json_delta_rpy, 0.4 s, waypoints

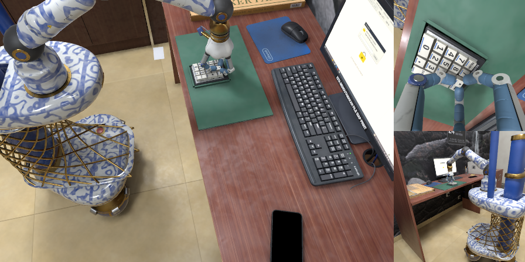R 649 6 786, 0 0 -100, 99 16 0, 16, tips 0 -16 132, 14 8 133, -14 8 133. Base. Camera 563 -784 1672, -1 52 -85, 100 -6 -4

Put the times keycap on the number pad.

{"arm": {"position": {"x": 0.0, "y": 0.0, "z": 0.1}, "grip": 0.13, "thumb": {"thumb_x": 0.0, "thumb_y": -1.0, "thumb_z": 0.0}, "index": {"index_x": 1.6, "index_y": 1.0, "index_z": 0.1}, "middle": {"middle_x": -1.6, "middle_y": 0.6, "middle_z": 0.0}}, "base": {"forward": 0.0, "left": -0.1, "turn_left": 0.0}}
